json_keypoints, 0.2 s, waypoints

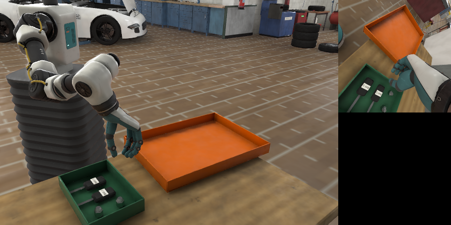R 513 -547 108, -5 -26 -96, 63 74 -23, 18, tips 15 31 123, 21 64 125, 4 65 126, -12 66 122, -27 68 109. Camera 789 -1182 539, -19 89 -41, 98 22 2
{"arm": {"points": [518.7, -515.6, 223.8, 501.0, -560.6, 112.3, 525.1, -532.5, 103.6], "thumb": [15.2, 31.1, 123.4], "index": [21.0, 63.7, 124.7], "middle": [4.0, 64.6, 125.5], "ring": [-12.5, 66.1, 121.8], "little": [-27.3, 67.7, 109.5]}}

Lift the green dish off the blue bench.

{"arm": {"points": [518.2, -518.1, 195.4, 504.2, -570.6, 86.4, 526.6, -537.1, 75.4], "thumb": [15.3, 27.9, 123.8], "index": [21.0, 65.2, 125.0], "middle": [4.1, 65.2, 126.1], "ring": [-12.5, 66.0, 121.8], "little": [-27.2, 67.7, 109.5]}}
